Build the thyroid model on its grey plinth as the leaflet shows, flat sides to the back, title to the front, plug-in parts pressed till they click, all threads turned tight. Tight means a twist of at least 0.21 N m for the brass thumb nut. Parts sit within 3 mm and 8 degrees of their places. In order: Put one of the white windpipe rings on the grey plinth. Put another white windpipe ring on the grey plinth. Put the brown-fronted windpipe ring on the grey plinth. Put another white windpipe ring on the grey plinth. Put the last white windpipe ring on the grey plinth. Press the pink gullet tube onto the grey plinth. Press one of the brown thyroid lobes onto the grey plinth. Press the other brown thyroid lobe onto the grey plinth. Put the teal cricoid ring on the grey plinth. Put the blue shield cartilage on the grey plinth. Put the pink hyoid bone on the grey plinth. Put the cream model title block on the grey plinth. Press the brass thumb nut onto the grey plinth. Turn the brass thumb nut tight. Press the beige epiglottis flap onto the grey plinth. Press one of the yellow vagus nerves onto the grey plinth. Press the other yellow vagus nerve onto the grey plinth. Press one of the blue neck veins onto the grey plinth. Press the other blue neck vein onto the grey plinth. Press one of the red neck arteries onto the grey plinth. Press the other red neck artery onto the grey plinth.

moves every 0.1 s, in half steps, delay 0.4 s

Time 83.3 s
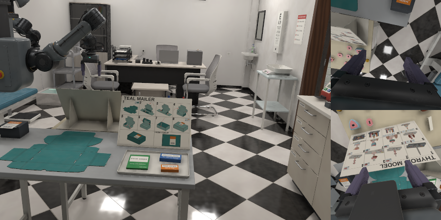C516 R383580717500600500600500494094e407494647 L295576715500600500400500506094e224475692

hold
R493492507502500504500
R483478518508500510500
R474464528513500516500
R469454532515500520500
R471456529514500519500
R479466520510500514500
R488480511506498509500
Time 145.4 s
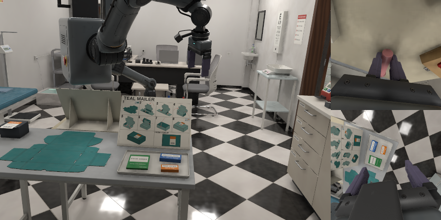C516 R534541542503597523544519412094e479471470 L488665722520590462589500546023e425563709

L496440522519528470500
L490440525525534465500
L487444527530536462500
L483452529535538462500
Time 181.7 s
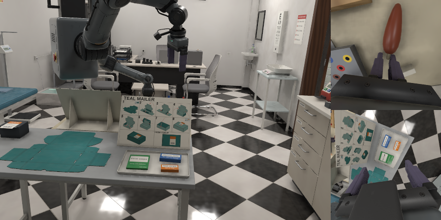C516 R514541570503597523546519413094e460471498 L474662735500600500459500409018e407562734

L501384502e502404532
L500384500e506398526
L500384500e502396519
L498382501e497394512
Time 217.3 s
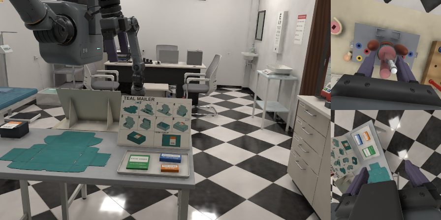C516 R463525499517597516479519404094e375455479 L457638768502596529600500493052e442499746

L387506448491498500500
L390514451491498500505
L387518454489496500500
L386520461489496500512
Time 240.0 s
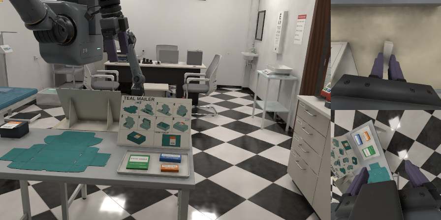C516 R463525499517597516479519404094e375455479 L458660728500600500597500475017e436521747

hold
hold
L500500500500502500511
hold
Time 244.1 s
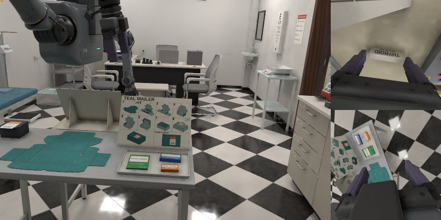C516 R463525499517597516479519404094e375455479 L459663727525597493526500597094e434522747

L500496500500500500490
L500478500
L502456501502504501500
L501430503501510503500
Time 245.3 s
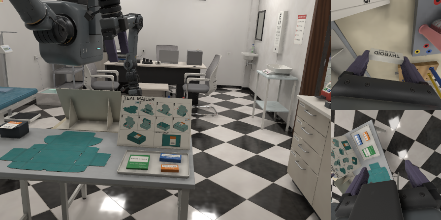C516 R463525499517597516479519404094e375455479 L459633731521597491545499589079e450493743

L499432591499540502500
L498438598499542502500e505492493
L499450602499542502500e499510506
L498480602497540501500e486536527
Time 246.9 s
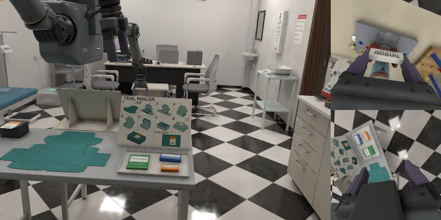C516 R463525499517597516479519404094e375455479 L458635784500597475600500503079e443508746

L501544487497508501500
L502536495
L502524501
hold
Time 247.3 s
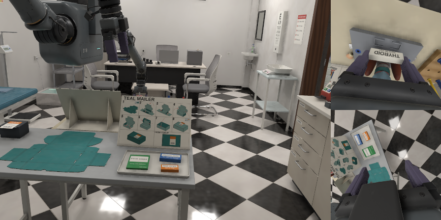C516 R463525499517597516479519404094e375455479 L458645784500597475600499497079e434521747

hold
hold
L497502501499500502500
L484512502492498503500
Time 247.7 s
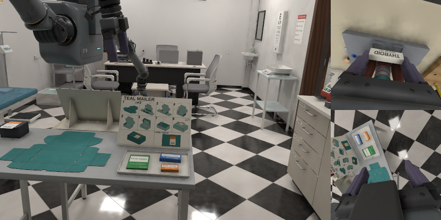C516 R463525499517597516479519404094e375455479 L458652783499597474600500494079e436533744

L493512501488500503500e536572459
L516512509491498500500e532576453
L524510511492498499500e507568459
L503504497489504504500e489558471
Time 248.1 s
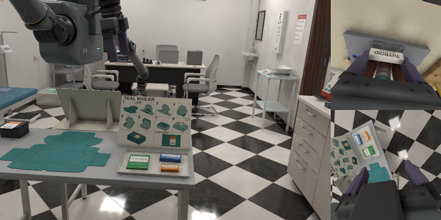C516 R463525499517597516479519404094e375455479 L457652784498596473600501495079e436534743

L494504489491506505500
L496506494497502501500e484508502
L501506503502500496500e488492512
L504508506505498493500e498468523
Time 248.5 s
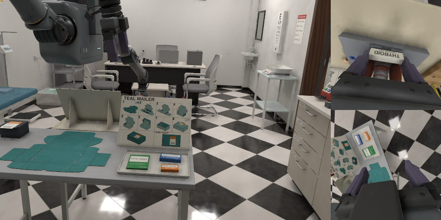C516 R463525499517597516479519404094e375455479 L459655785496594465600502495079e441550734

L505508504511498496500
L502508501515500496500
L502502501512500497500
hold
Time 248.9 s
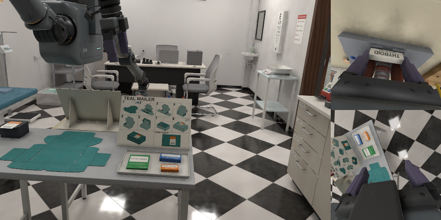C516 R463525499516597516479519404094e375455479 L458656784495593463600502492079e439553733

hold
hold
L500500504503500499500
L501502507505500498510
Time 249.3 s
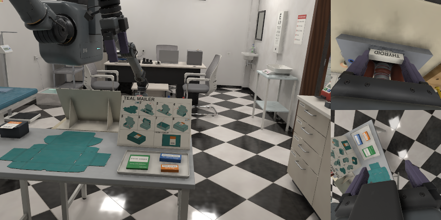C516 R463525499517597516479519404094e375455479 L458657784498596471600500494079e439539740

L501502507504500500506
hold
hold
L497500501
L498484499
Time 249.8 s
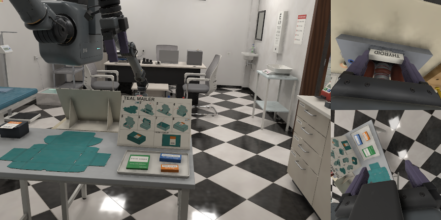C516 R463525499517597516479519404094e375455479 L458657784498596472600500494079e439538741

L499462502
L501438503
L500422500
L501406503504500500500
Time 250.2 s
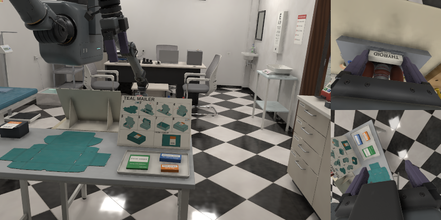C516 R463525499517597516479519404094e375455479 L458657785498596474600500494085e439538741

L501396503509500500500
L500394504513502499500
L498400504516502498500
L498414504515500500500
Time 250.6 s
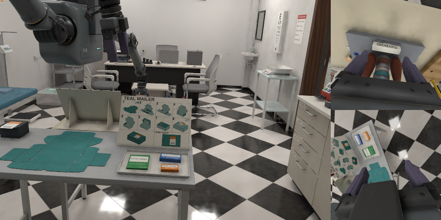C516 R463525499517597516479519404094e375455479 L458645785498597474600500494085e439522746

L501428503513500501500
L502444501507500499500
L499458502504500500500
L499478502
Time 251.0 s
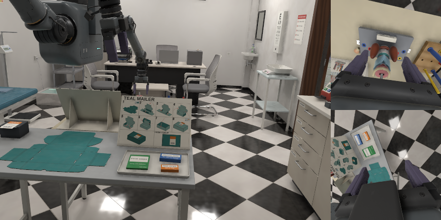C516 R463525499517597516479519404094e375455479 L458622786499599485600499493085e434495748

hold
hold
hold
L500500500 B501500501
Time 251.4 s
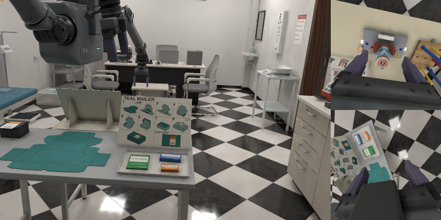C516 R463525499516597516479519404094e375455479 L458609786500600492600500493085e431482745

B500500509
B500500524
B499500541
B499500554
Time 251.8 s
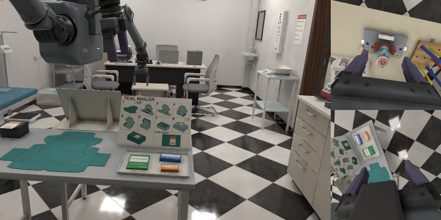C516 R463525499516597516479519404094e375455479 L459608786499600492600500493085e431481745

B499500562
B499500564
B499499562
B499499555
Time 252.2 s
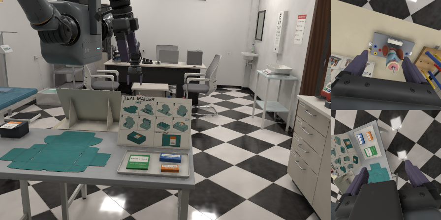C516 R472525506515597517488519403094e384455478 L442608792500600492600500502085e422481748

B499500544
B499500528
B500500511
hold
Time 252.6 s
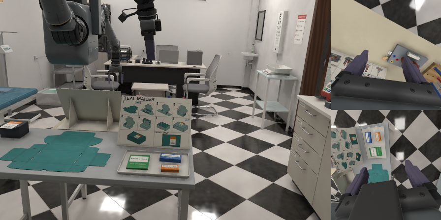C516 R490525523511597520507519402094e409455479 L405608798502600492598500521085e394481751

hold
hold
hold
hold
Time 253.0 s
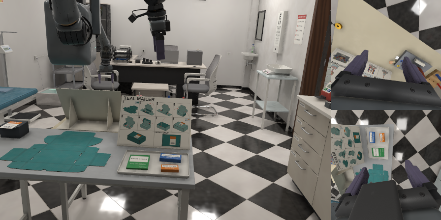C516 R496525530510597520514519403094e421455481 L391608798502600492596500528085e380481750

L483504495
L462510488500502500500
L440518481501510499500
L423526475501520499500
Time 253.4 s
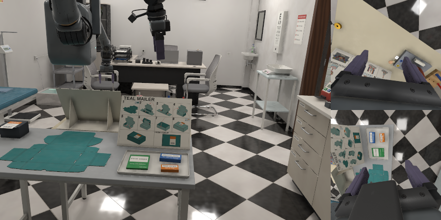C516 R496525530510597520513519403094e420455481 L392608798502600492596500528085e380481750

L415538473501530499500
L412550473504540499485
L413556474506546497500
L418558473504550499467
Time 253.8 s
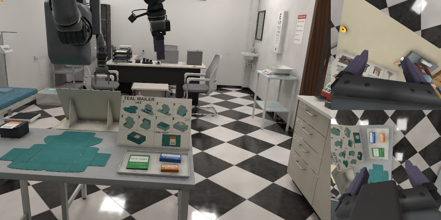C516 R496525530510597520513519403094e420455481 L381611795502600493597500523085e379481750

L420560476504552499500
L422562477504554499460
L422564477506552500472
L426564478506550500500
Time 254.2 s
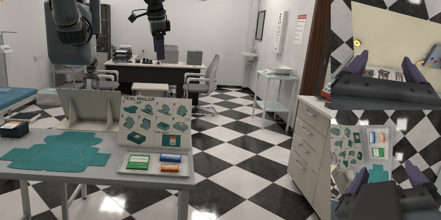C516 R496525530510597520513519403094e420455481 L362622789502600495600498491085e378487751

L430564477504544499500e501608493
L435562478503538500500e484602485
L436560480503530500500e467588476
L457554484503520500500e470568476
